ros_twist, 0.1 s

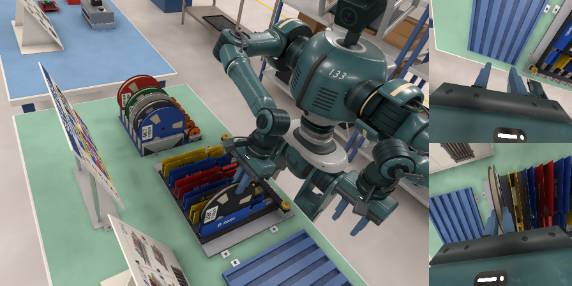R 468 138 175, 25 1 -97, 0 -100 -1, 11. L 321 364 218, 1 1 -100, 11 -99 -1, 40. Base. Camera 872 507 783, -47 -59 -66, -84 52 14

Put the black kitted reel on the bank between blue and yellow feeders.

right_twist: {linear: {x: -0.004, y: 0.001, z: -0.007}, angular: {x: 0.00, y: 0.00, z: 0.00}}
right_gripper: {position: 0.000}
left_twist: {linear: {x: 0.000, y: 0.000, z: 0.000}, angular: {x: 0.00, y: 0.00, z: 0.00}}
left_gripper: {position: 0.040}
cmd_vel: {linear: {x: 0.000, y: 0.000}, angular: {z: 0.00}}
